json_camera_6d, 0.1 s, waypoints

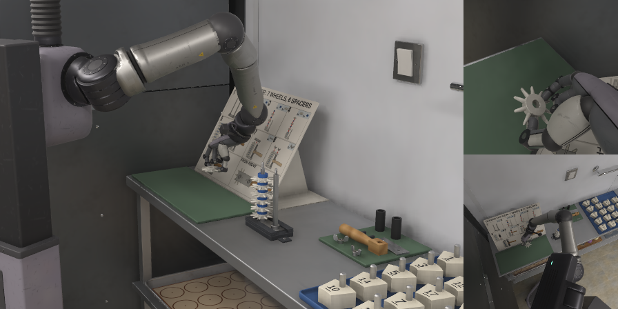R -47 45 1868, -20 98 9, -61 -19 77, 17, tips 14 19 90, 14 60 92, 6 37 54, -8 35 48. Base. Camera 593, 0 -97 -26
{"arm": {"position": [-0.047, 0.045, 1.868], "rotation": [-0.765, -0.101, -0.636, -0.612, -0.195, 0.766], "gripper": 0.017, "thumb": [0.014, 0.019, 0.090], "index": [0.014, 0.060, 0.092], "middle": [0.006, 0.037, 0.054], "ring": [-0.008, 0.035, 0.048]}, "base": [0.000, 0.000, 0.000]}

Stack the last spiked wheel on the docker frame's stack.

{"arm": {"position": [-0.049, 0.016, 1.818], "rotation": [-0.779, -0.123, -0.615, -0.589, -0.195, 0.784], "gripper": 0.002, "thumb": [0.014, 0.021, 0.089], "index": [0.015, 0.054, 0.090], "middle": [0.006, 0.037, 0.055], "ring": [-0.008, 0.035, 0.048]}, "base": [0.000, 0.000, 0.001]}
